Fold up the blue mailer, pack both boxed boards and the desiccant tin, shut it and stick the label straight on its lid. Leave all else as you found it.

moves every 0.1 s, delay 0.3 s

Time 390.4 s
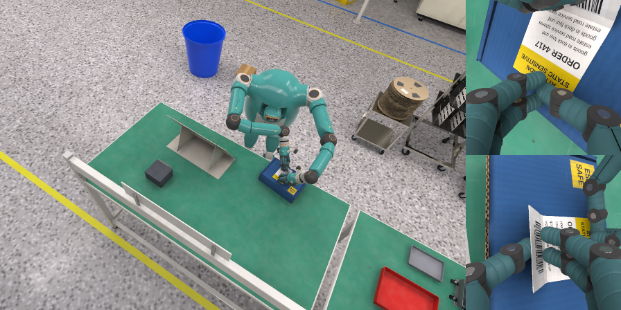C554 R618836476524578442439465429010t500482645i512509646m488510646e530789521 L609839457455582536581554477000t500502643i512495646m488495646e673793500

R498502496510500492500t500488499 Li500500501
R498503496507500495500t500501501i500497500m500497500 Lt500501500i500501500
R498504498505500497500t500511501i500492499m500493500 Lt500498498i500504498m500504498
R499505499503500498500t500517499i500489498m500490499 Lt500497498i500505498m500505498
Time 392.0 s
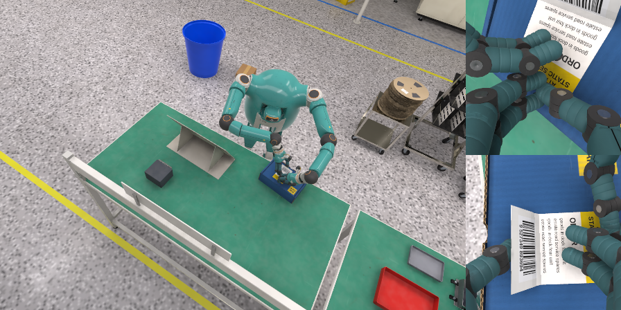C554 R617836473542583464437498423048t500465646i512533647m488528645e524794523 L609839457455582536581554477000t500502644i512494646m488495646e674793500

R501505501m500516502 Lt500499499i500503499m500503499
Rm500516502 Lt500501501i500501500m500501500
Rm500514501 Li500500501
Rm500513501 Li500501500
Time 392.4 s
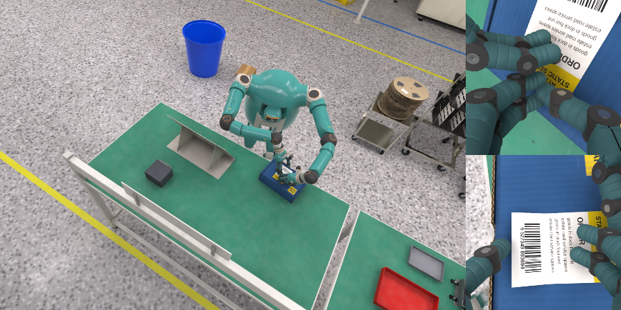C554 R618836475542583464437498423061t500459646i512540647m488536646e525794523 L609839457455582536581554477000t500502643i512495646m488495646e674793500

Lt500498499i500503498m500504498
Lt500497498i500504498
R498504498502500500500t500508500i500492500m500495501 L501497498t500496498i500505498m500505498
R499501498t500511500i500489500m500489500 L505489495t500501501i500501500m500501500
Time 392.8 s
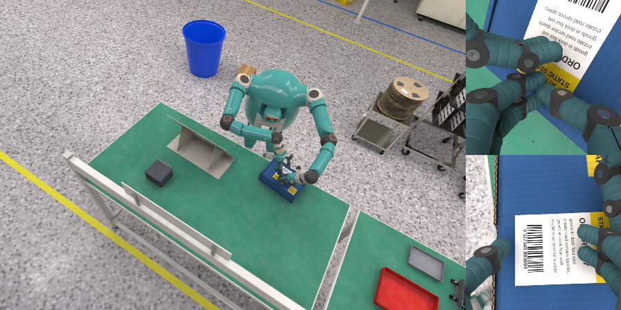C554 R618836475542583463437498423065t500459646i512540647m488542647e525794523 L609839457455582536581554477000t500502643i512495646m488495646e674793500

R499498498502500499500t500505500i500494500m500488500 L513483492499500499500i500499500m500500499
R501494500502500498500t500505500i500495500m500489500 L524482490495500498500t500501500i500500499m500500499
R501493499503501501500t500505499i500497500m500499500 L535483488491499497500i500500499
R501495498507500508500t500510498i500493499m500498499 L542485487489499496500i500501500m500501500e531484508
R501498497510500513500t500501500i500498500m500498500 L545487486488499495500
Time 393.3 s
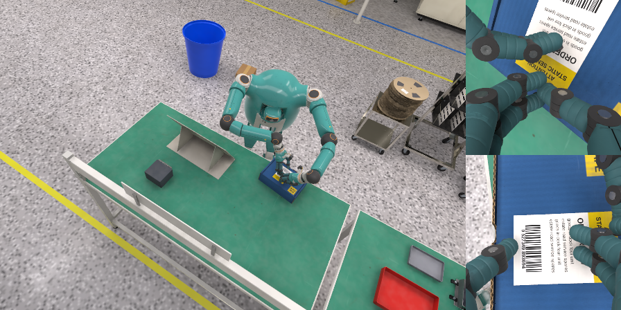C554 R618835474543583465437500423048t500467646i512532647m488533647e525793523 L613834454456583535581553477000t500503644i512494646m488495646e676789500

R500500496512500517500 L546487485487499495500
R500503497513500519500 L545488486488498495500
R501502497513500520500t500498500i500501500 L545487486488498495500
R500502497512500518500 L545486486487499495500
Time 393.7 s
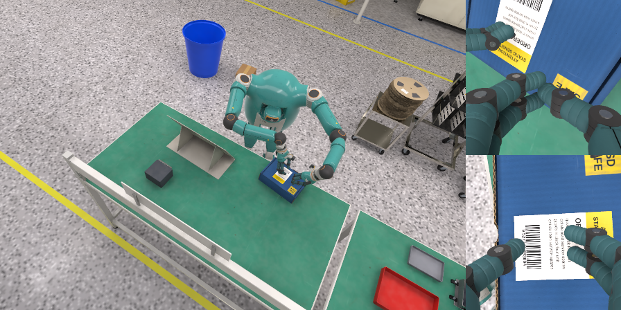C554 R618834473531592476436501423039t500473645i512528647m488530647e536786520 L631827447461590519585543469000t500503644i512494646m488495646e690783503

R500505498509500514500 L545487486487499495500i500501499e525488514
R500508499505501509500 L536490489490499496500t500499500e519489512
R499510499 L518495494495499498500
R499509499 Li500501500m500501500
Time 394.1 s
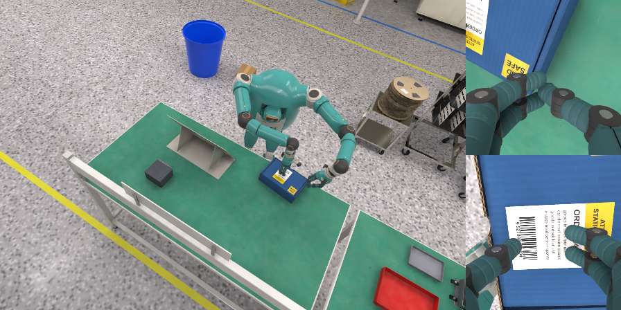C554 R617835472505600495437499423041t500470646i512529647m488529647e557781520 L651821440467594500588531464000t500504644i512495646m488495646e701778509

L499501500
R500504500
Lm500502499
Ri500501500
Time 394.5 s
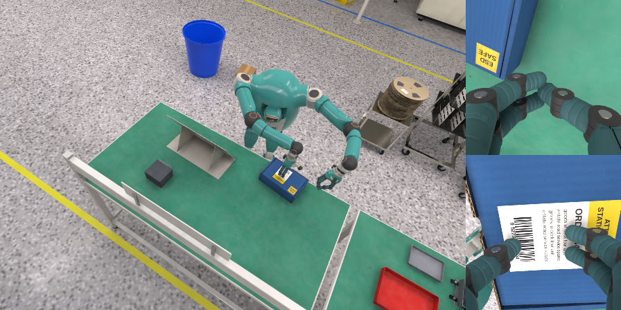C554 R617838472500600497436498423042t500470645i512528647m488529647e560782521 L658819438469595493589526463000t500503644i512495646m488495646e704777510

R499502499 Lt500499500
R498496497
R495493493m500501500
R492493489
R490497488
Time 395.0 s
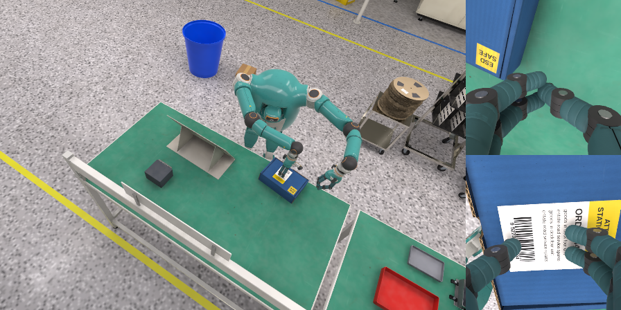C554 R617838472500600498436498423042t500470645i512529647m488529647e560782521 L658820438469595493589526463000t500503644i512495646m488495646e704777510

R491502489
R494506492
R497509496
R499508498m500499500
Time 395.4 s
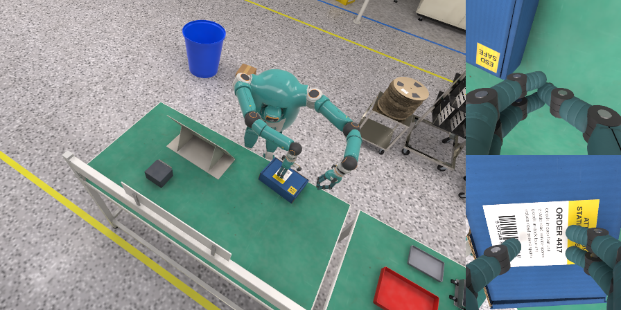C554 R613836468500600497436498423042t500470645i512529647m488529647e560781521 L658819438469595493589526463000t500503644i512495646m488495646e704777510

hold
hold
hold
hold
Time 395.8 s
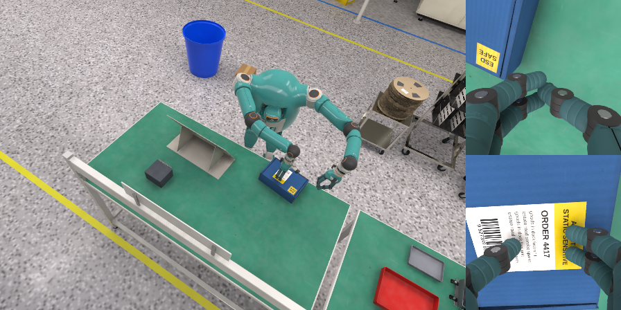C554 R612838466500600497436498423042t500470645i512528646m488529646e560782521 L658819438469595493589526463000t500503644i512495646m488495646e704777510

R500506500499499501500m500501501 L500500499
R500507500498499502500i500501501
R500507500
hold
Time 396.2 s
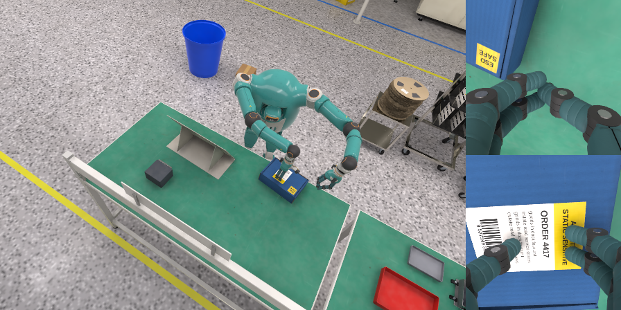C554 R612838466500600497436497423042t500470645i512528646m488529646e560782521 L658819438469595493589526463000t500503644i512495646m488495646e704777510

hold
R500500500
R502495503501501500500t500500501e499493500
R508493510i500499500
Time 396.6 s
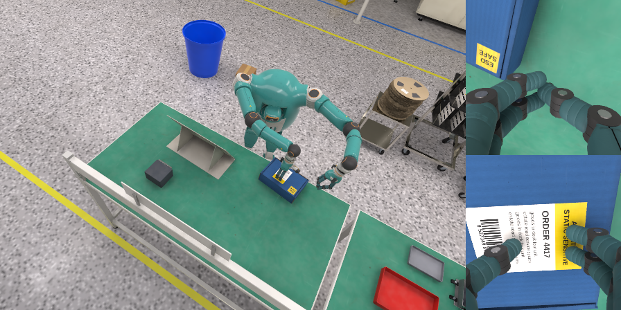C554 R612838466499600495437496423042t500470645i512529647m488529647e560782521 L658819438469595493589526463000t500503644i512495646m488495646e704777510

R513495517
R510502514
R504507506
R502510501499500500500
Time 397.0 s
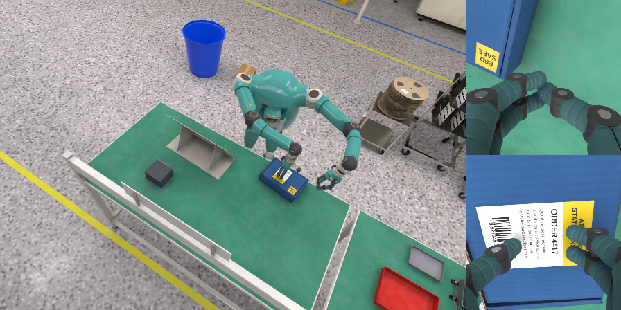C554 R616836470499600496436496423042t500470646i512529647m488530647e560780521 L658819438469595493589526463000t500503644i512495646m488495646e704777510

R501509501
R500507500499500501500t500499500
Rm500499499
hold
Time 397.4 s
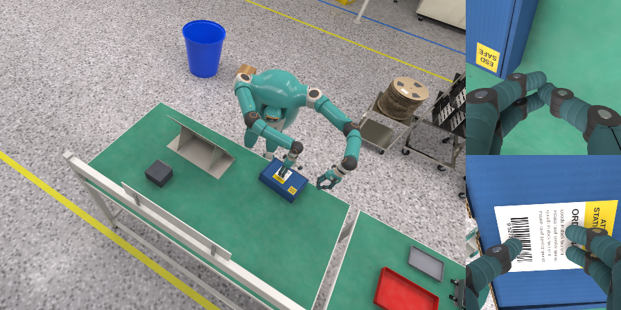C554 R617838472499600495436496423041t500471645i512529647m488530647e559781521 L658819438469595493589526463000t500503644i512495646m488495646e704777510

Rt500497501
R499504500t500493501i500505500m500504500 Lt500499500
R500493501499500501500t500486501i500511499m500509500 Lt500505501i500496500m500496500
R500480503498500502500t500484501i500513499 Lt500517502i500486501m500486501
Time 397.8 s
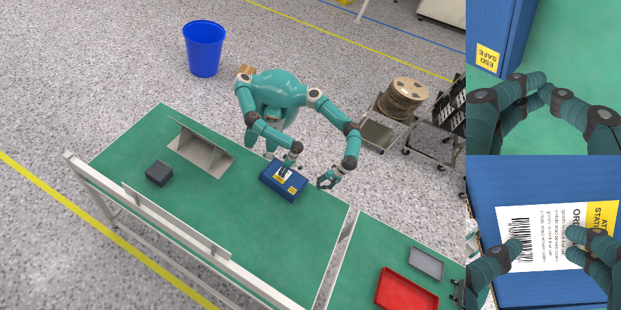C554 R617838472499600495436495423040t500471645i512529647m488529646e560781521 L658820438469595493589526463000t500503644i512495646m488495646e704777510

R496469511495499501500t500492500i500507500 Lt500524501i500484500m500484500
R489470520492499499500t500500499i500501500 Lt500521500i500481500m500481500
R483477527491499497500t500503500
R479483532491498496500e451488501 Lt500505500
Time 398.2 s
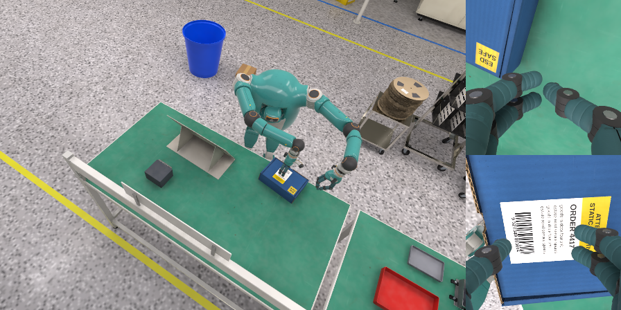C554 R617831474497600492437492423063t500458646i512540646m488537646e556777520 L659819438469595493589526463015t500517646i512485647m488485647e704777510

R477484537490498495500 Li500497500
R475482541489498494500
R473482543488497494500
R473482543488497494500
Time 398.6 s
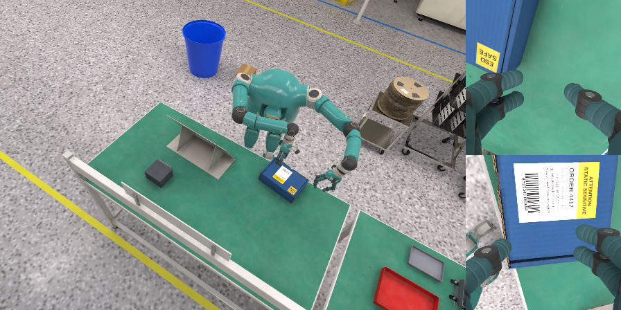C554 R608821488503597476438483424060t500460646i512539646m488537646e535772521 L658819438469595493589526463040t500529645i512472646m488473646e704777510

R479486534491498495500
R490494516
hold
hold
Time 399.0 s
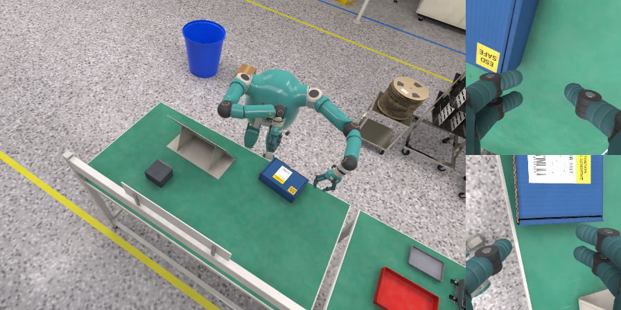C554 R598814505512590459439475425060t500461646i512538646m488537646e517768526 L658819438469595493589526463040t500529645i512472646m488472646e704777510

hold
hold
hold
L499500500
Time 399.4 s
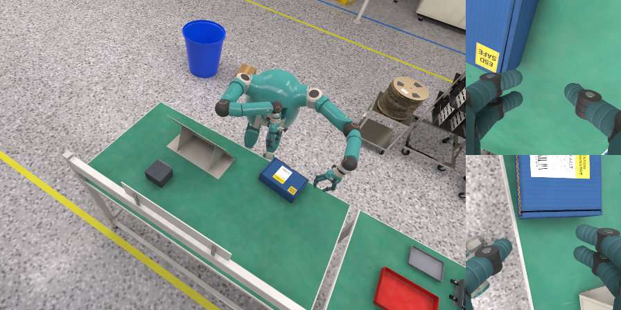C554 R597814506512591459439475425060t500461646i512538646m488537646e516768526 L658819438469595493589526463040t500529645i512472646m488472646e704777510

hold
hold
hold
hold
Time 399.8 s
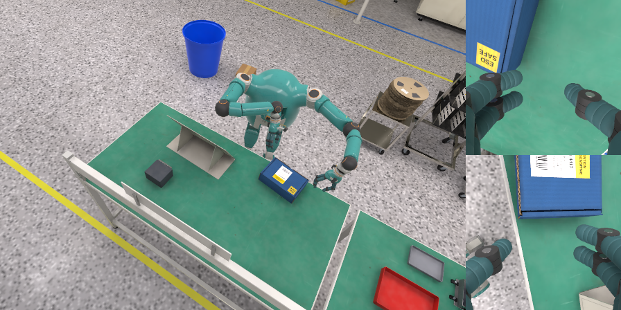C554 R597814506512591460439475425060t500461646i512538646m488537646e517768526 L658819438469595493589526463040t500529645i512472646m488472646e704777510

hold
hold
hold
hold
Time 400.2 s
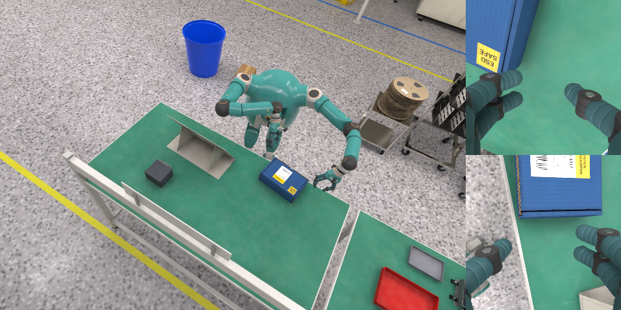C554 R597814506512591460439475425060t500461646i512538646m488537646e517768526 L658819438469595493589526463040t500529645i512472646m488472646e704777510

done
